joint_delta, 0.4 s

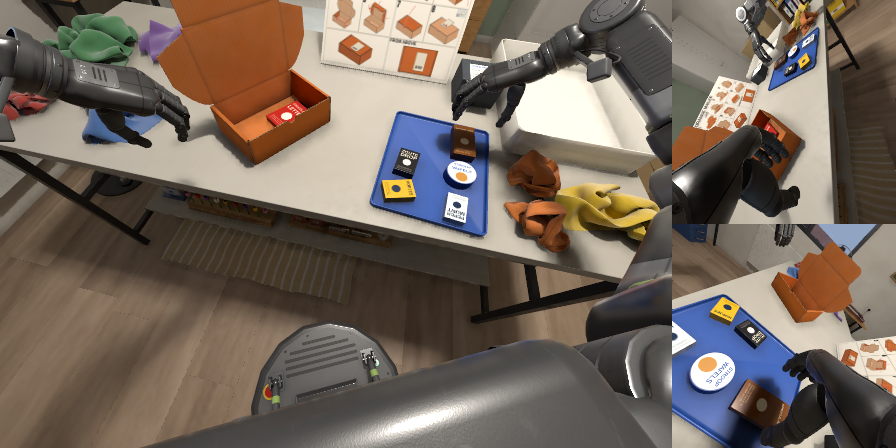R joints 90 66 -71 61 116 -83 -69, 541 -464 878, 1 0 -100, 45 89 0, 85, tips 15 -3 124, 21 97 125, 4 97 125, -12 97 122, -28 97 106. L joints 90 54 -64 99 99 -72 -40, 536 194 933, 23 4 -97, -18 98 0, 42, tips 15 -18 124, 21 -75 125, 4 -75 125, -12 -75 121, -28 -77 109. Torso joints 183. Base. Camera 143 -18 1246, 46 -14 -88, -22 -97 4

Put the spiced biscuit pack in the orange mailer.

R484499501484502497473501t500499500i500500500m500500500r500500500l499500500 Lt500500500i500500500m500501500r500500500l500500500 B500500500
